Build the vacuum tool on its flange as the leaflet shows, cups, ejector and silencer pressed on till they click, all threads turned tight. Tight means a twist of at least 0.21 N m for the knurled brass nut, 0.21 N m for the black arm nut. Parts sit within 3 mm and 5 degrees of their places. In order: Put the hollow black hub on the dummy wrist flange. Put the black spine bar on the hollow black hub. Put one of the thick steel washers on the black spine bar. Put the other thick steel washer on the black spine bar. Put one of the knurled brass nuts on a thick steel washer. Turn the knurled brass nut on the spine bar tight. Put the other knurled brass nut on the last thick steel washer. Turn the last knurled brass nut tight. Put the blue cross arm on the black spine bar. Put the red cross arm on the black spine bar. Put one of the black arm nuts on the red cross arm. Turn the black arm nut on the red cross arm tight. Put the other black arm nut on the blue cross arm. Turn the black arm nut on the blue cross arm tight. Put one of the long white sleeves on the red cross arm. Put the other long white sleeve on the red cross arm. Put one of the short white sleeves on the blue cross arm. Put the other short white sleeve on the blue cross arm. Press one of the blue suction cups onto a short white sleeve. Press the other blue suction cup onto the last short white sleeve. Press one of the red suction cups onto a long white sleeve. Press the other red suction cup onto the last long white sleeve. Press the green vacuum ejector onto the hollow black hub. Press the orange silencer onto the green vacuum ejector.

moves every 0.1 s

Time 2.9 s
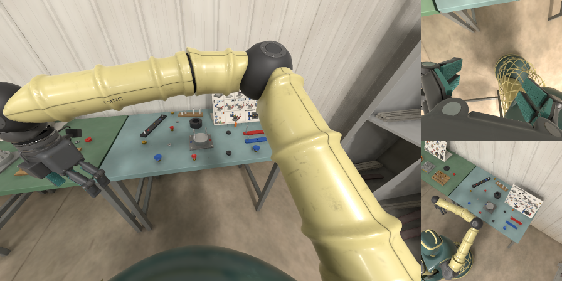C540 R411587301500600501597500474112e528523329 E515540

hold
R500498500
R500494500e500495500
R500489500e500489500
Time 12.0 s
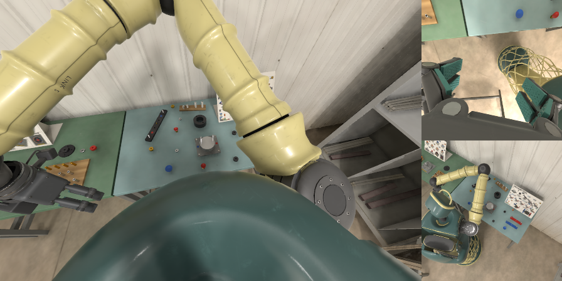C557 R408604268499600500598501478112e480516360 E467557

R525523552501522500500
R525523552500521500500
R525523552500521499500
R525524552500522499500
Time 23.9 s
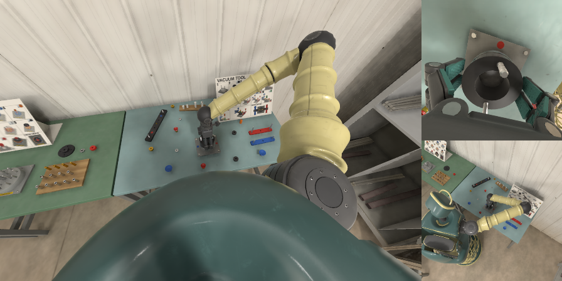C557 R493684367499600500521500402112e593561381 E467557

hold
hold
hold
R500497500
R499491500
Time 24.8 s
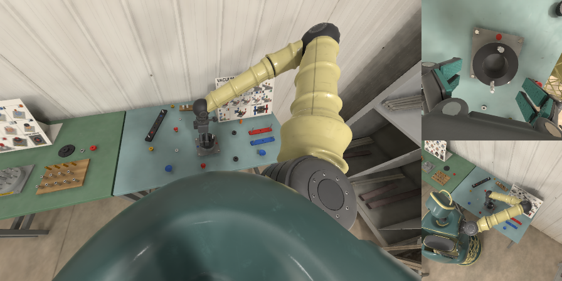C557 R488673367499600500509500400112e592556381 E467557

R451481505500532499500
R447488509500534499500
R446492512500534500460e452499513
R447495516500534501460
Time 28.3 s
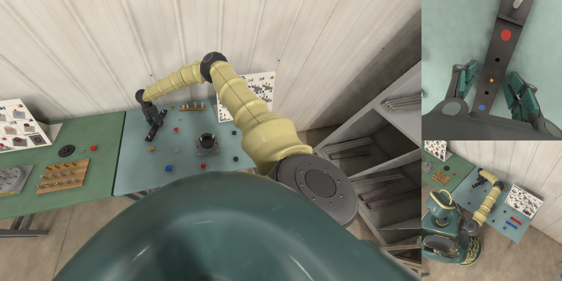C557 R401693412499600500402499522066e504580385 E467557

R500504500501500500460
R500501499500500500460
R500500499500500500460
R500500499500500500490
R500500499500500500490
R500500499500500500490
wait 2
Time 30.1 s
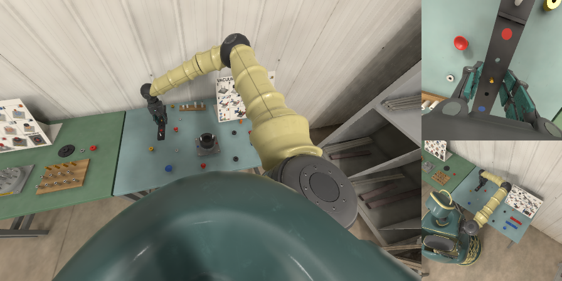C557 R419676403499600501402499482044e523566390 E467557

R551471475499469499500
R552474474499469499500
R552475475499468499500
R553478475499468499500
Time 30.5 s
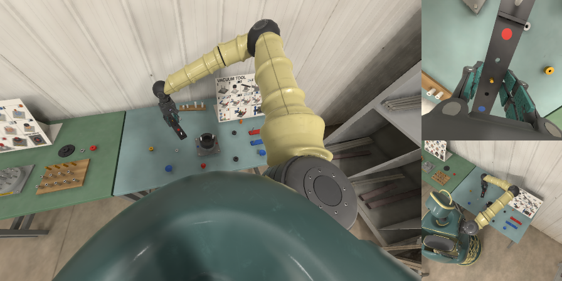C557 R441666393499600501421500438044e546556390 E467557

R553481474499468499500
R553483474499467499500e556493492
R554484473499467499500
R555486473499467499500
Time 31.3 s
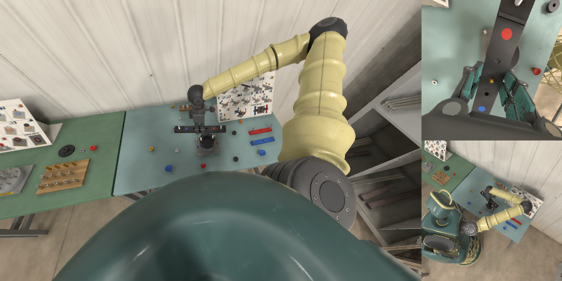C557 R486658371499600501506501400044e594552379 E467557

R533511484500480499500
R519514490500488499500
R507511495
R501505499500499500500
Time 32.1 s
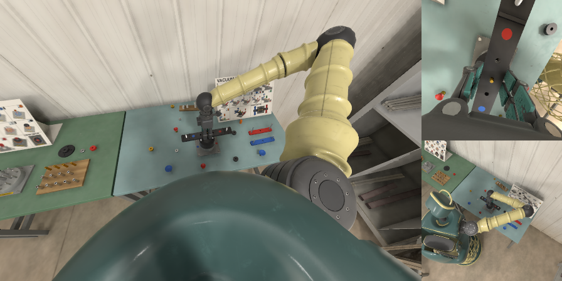C557 R493664367499600500521501402044e602557376 E467557

R499501499
R500503498
R500504499
R500504500
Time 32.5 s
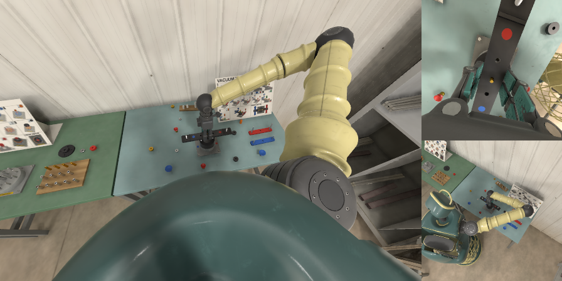C557 R493666367499600500521501402044e602557376 E467557

R499505499
R500505499
R500506499
R500505499
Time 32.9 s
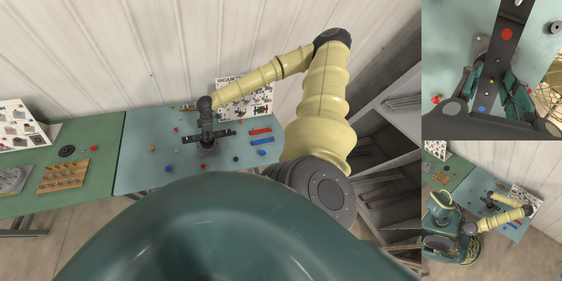C557 R493669367499600500521500402044e601558377 E467557

hold
hold
hold
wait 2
R498498499
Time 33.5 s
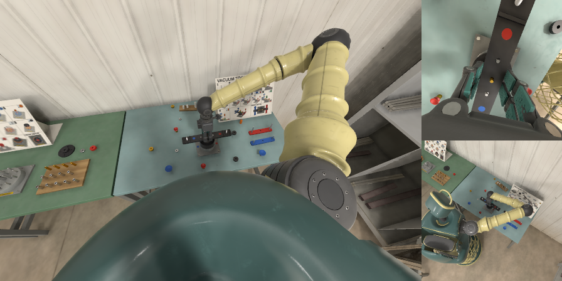C557 R493670367499600500521501402044e600558377 E467557

hold
hold
hold
R500501499
R500505499
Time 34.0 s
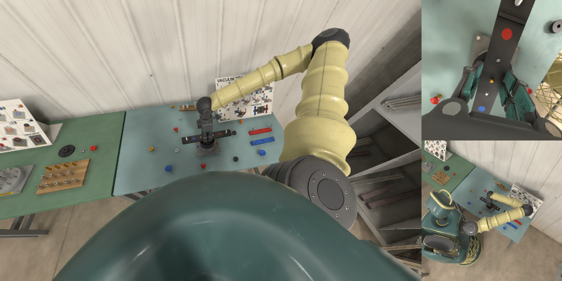C557 R493670367499600500521501402044e600559377 E467557

R500508499
R500509499
R500507499
R500504500
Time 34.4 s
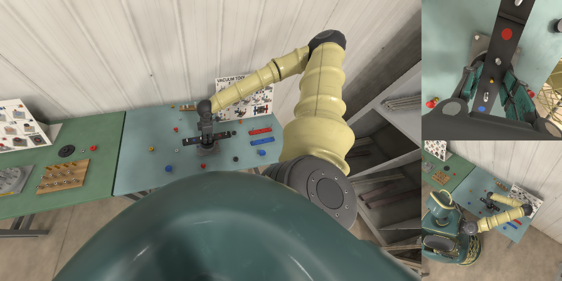C557 R493674366499600500521500402044e599560378 E467557

hold
R499499499
hold
hold
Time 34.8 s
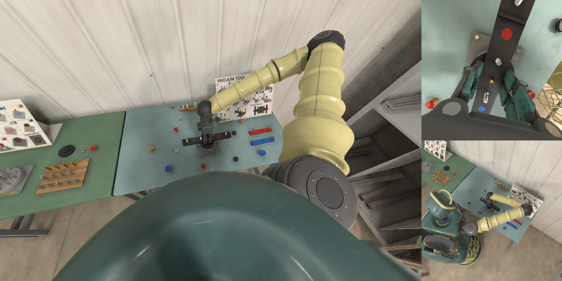C557 R493675367499600500521501402044e598560378 E467557

R500500500500500500516
hold
hold
hold
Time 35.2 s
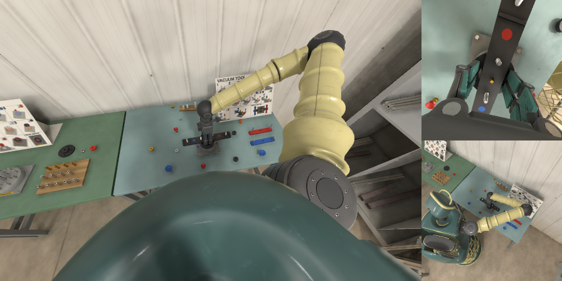C557 R493675367499600500521501402060e598560378 E467557

R499499499
R499493499
R496486499
R486477497
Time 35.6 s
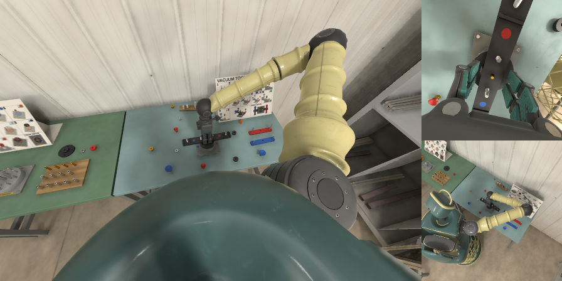C557 R492671367499600500520501402060e598559378 E467557

R473472494500500500478e479489507
R456473491e460487514
R445478489e442485518
R439488488e432488519
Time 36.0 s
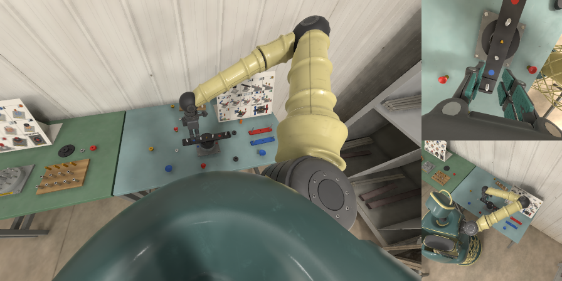C557 R473660363499600501521501402038e583552384 E467557

R438501487e430496517
R442516488e429507513
R448529489e435516510
R460542492e447526507
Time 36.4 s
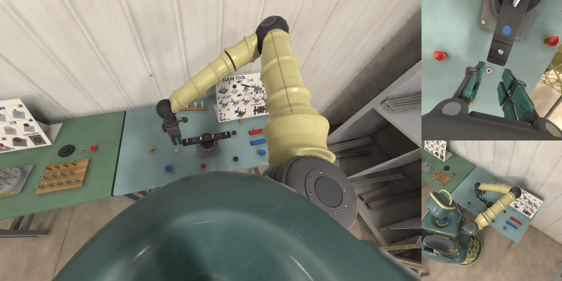C557 R449668358500600500521500402038e553554390 E467557

R473549494e462531505
R487547496
R496539499
R500527500
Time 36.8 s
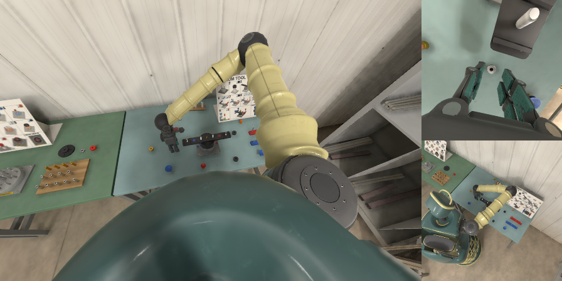C557 R443687357500600500520500402038e540566391 E467557

R501516500
R501508499
hold
R500500500
hold
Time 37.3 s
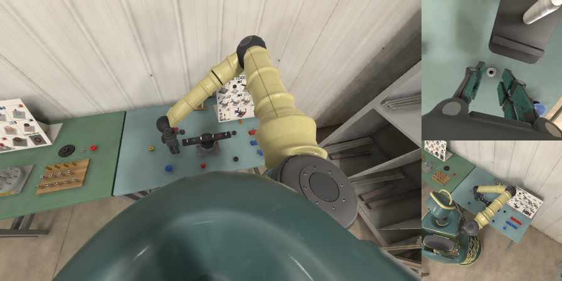C557 R443690357499600500520501402038e539568391 E467557

hold
hold
R500500500
R500500501
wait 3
R501505500
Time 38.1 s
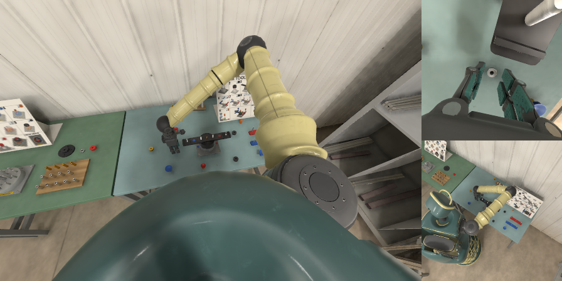C557 R443690357499600500520501402038e539568391 E467557

R501511500
R501512500
R500508500500500500462
R500504500
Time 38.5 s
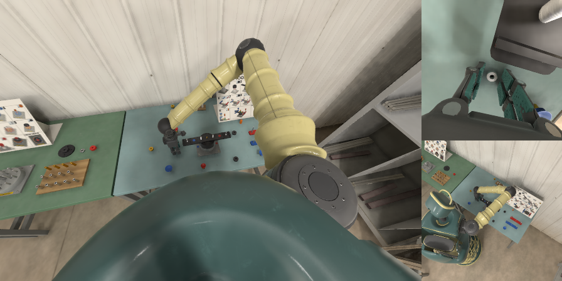C557 R444694357499600500521501402038e538571391 E467557

hold
hold
R500500499
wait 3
R500494500
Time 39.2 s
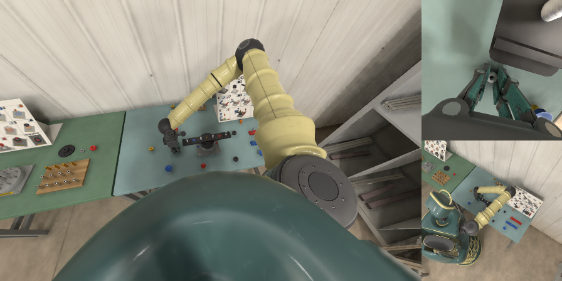C557 R444694358499600500521501402018e538571391 E467557

R500486500
R500474500e509486500
R502463500e511479499
R507452502e519472498
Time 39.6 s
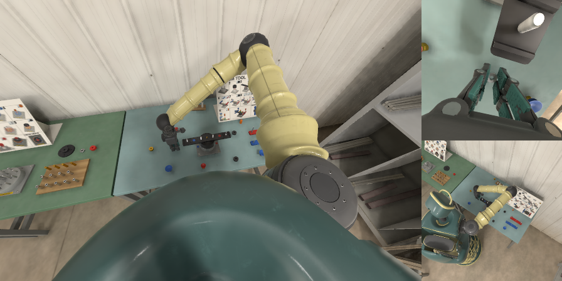C557 R444684357499600501521501402018e542565391 E467557

R513446503e529468497
R523447504e538470495
R534452507e546473492
R545466509e557482490
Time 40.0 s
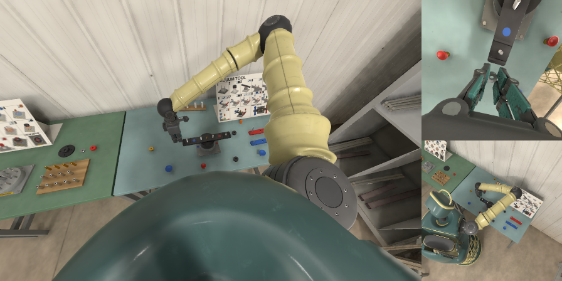C557 R454662359498600501521501402018e558552389 E467557

R553480510e562492487
R555496510e561502486
R551508510e554509486
R540516508e540511489
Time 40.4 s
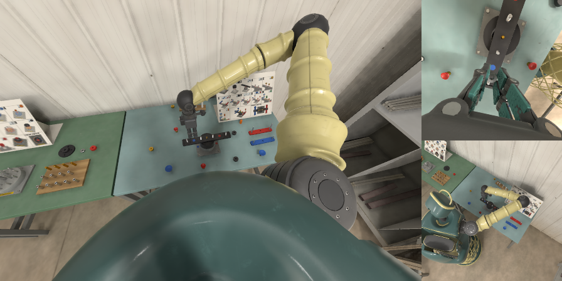C557 R476659363498600500521501402018e584552383 E467557

R528518505e526512492
R516516502
R508511501
R503505500500500499500
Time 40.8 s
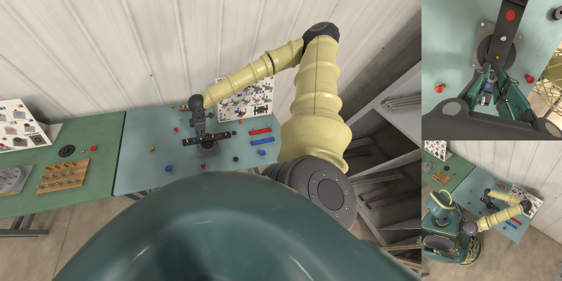C557 R484665365499600500521500402018e592556381 E467557

R500502500
hold
hold
R500502499
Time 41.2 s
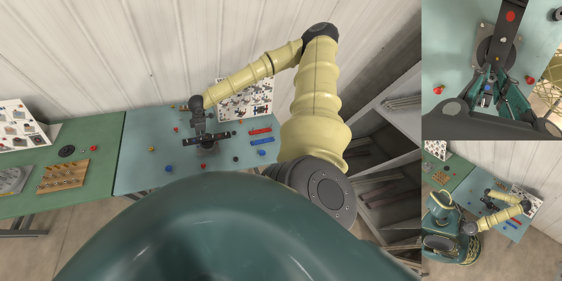C557 R484666365500600500521500402018e591556381 E467557

R500505499
R499506499
R499505500
R500505500
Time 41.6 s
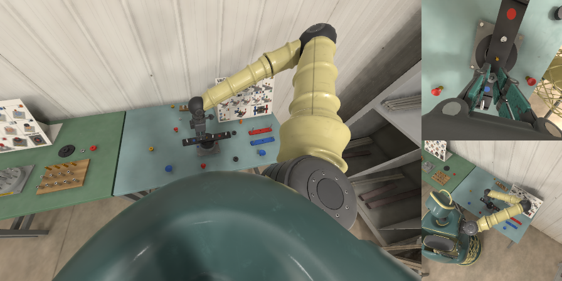C557 R484668365500600500521500402018e590557382 E467557

R500505499
hold
hold
hold
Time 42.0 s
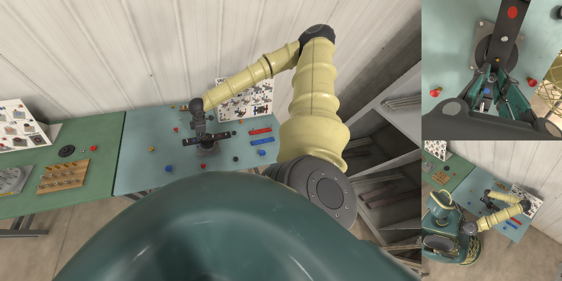C557 R484670365499600500521500402018e590557382 E467557

hold
R500502500
R500505500
R499505500
R499504499
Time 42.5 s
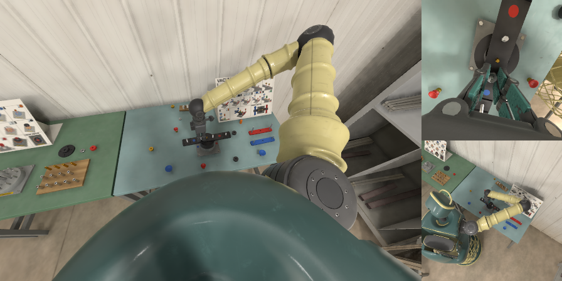C557 R484671365499600500521500402018e589558382 E467557

R500502499
hold
hold
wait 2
R500500500500500500515
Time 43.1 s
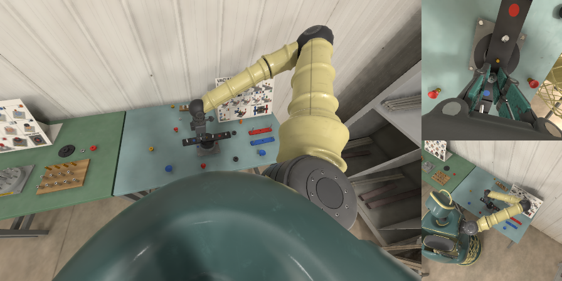C557 R484672365499600500521500402018e589558382 E467557

hold
hold
hold
R499497499
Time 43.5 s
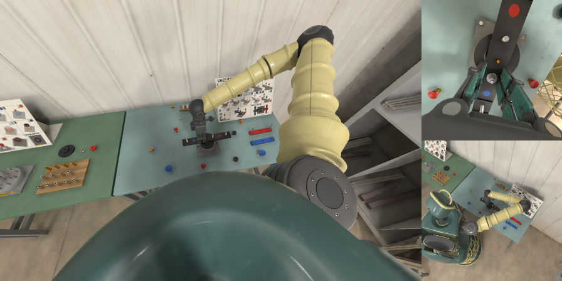C557 R484672365499600500521500402033e589558382 E467557

R499491500
R494485507
R487480517
R477483530e486492504
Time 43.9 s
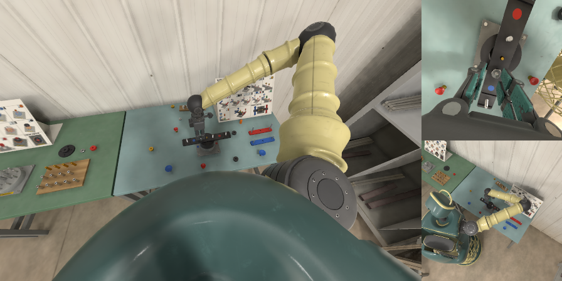C557 R482666369499600500521500402033e588555382 E467557

R469492542e475496508
R465502548500500500505e466500511
R464508549e463503511
R464514549e460509511
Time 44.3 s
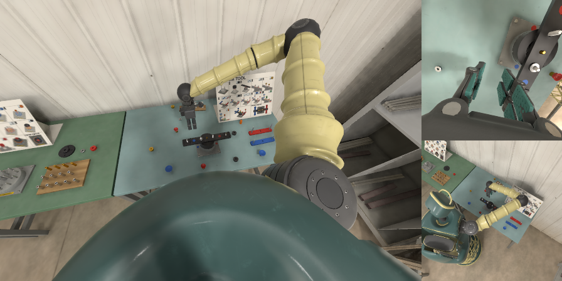C557 R468666388500600499521500402038e576555386 E467557

R465517548e460513510
R466519548
R467522546
R468525544
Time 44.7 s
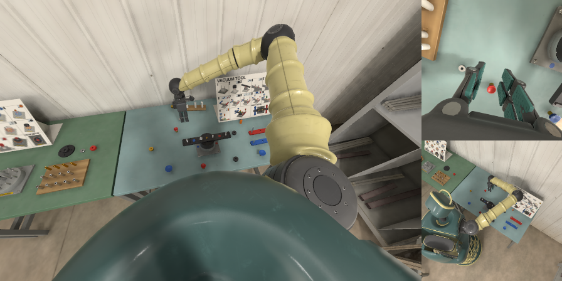C557 R453673409500600499521499402038e558560390 E467557

R470528541
R475529534
R482527525
R489523515
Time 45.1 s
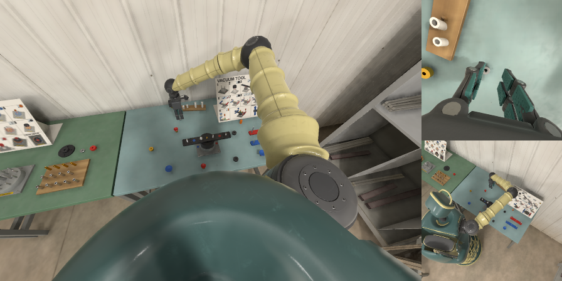C557 R443685423500600499521499402038e543570391 E467557

R495516507
R499510502
hold
hold
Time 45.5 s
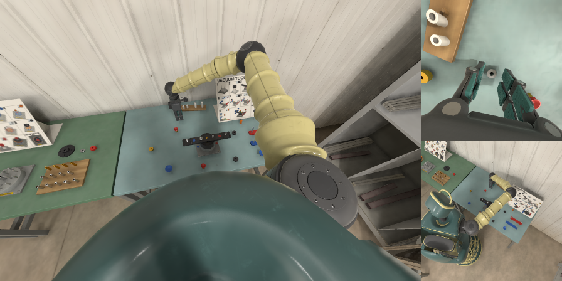C557 R441690426499600500521500402038e540573391 E467557

hold
R500505500
R500510500
R500512500
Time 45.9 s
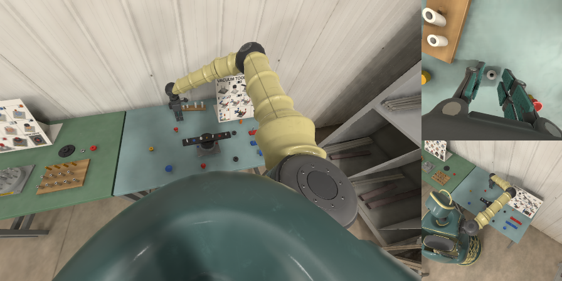C557 R441692426499600500521500402038e539574392 E467557

R499509500501500500462
hold
hold
R500499499
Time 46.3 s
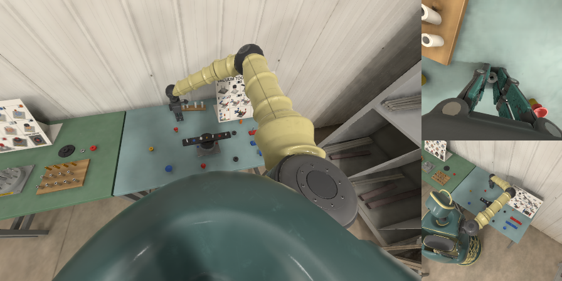C557 R441694426499600501521501402018e539575391 E467557

hold
hold
hold
R501493498
R504485496
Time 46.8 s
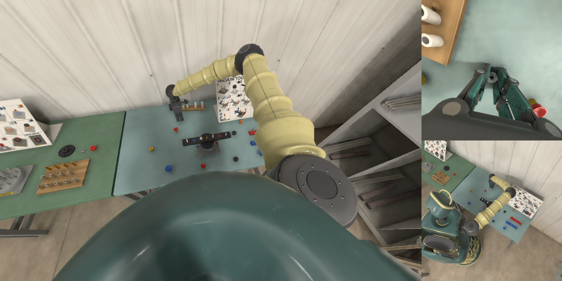C557 R441694426499600501521501402018e539575391 E467557

R512474488
R522468479e534478499
R532464471e545475497
R540465464e549476495
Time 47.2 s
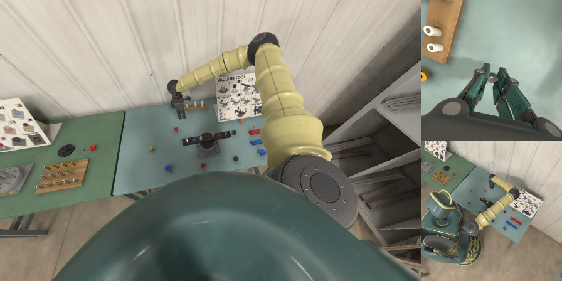C557 R450680417499600502521502402018e553564391 E467557

R543467460e552476492
R545471458e554480489
R545474457e552486487
R547475457e554488484
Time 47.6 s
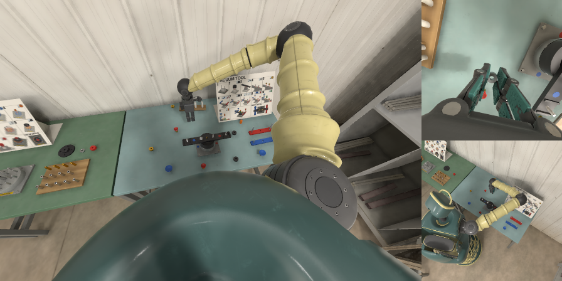C557 R469668400498600502521502402018e576556386 E467557

R548479456e555492481
R548482455e554497479
R547486456e554502477
R545491458
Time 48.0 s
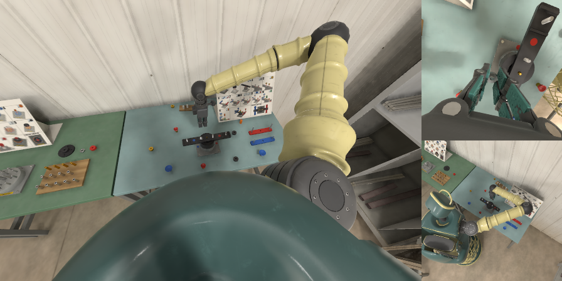C557 R489660381498600502521502402018e600555377 E467557

R538500464
R529507472
R517511483
R508511492
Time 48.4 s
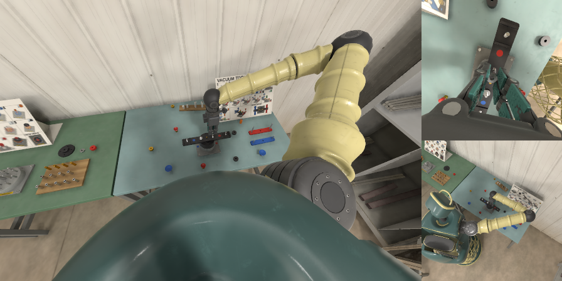C557 R502662369499600501521502402018e613558370 E467557

R502507497
hold
hold
hold
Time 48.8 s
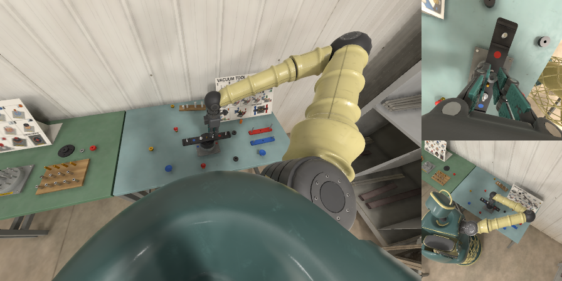C557 R502664369499600501521501402018e613558370 E467557

R500502500
R499505500
R499506499
R500505499
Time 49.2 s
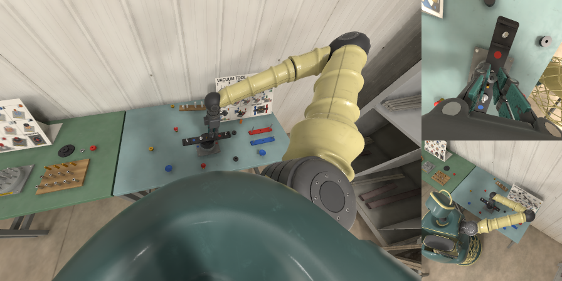C557 R502665369499600501521501402018e612559371 E467557

R500505500
R500505500
hold
hold
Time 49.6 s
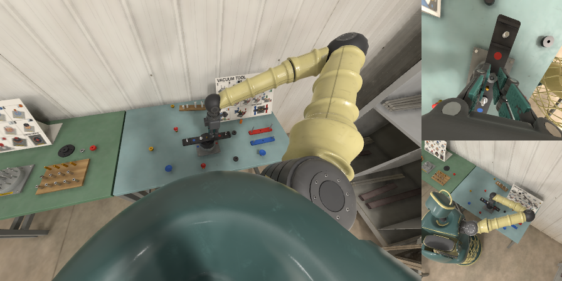C557 R502667369499600501521501402018e612559371 E467557

hold
hold
hold
R499505499
R500509499
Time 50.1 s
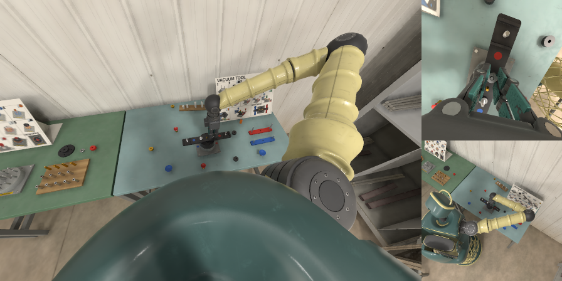C557 R502669369499600501521501402018e611559371 E467557

R500510500
R499507500
R499504499
R500501499
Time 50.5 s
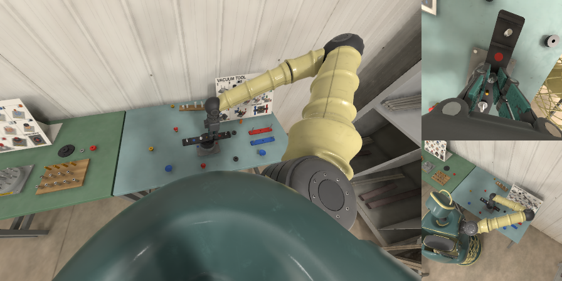C557 R502672369499600501521501402018e610560372 E467557

hold
hold
R499500500500500500515
R499500500
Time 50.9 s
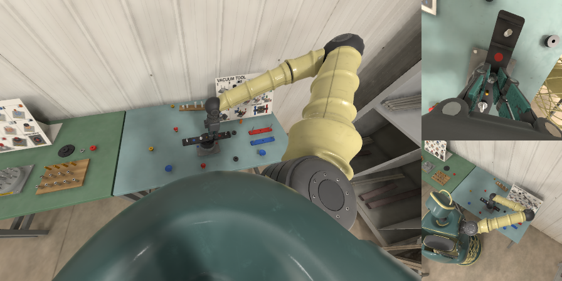C557 R502672369499600501521501402018e610560372 E467557

hold
hold
hold
hold
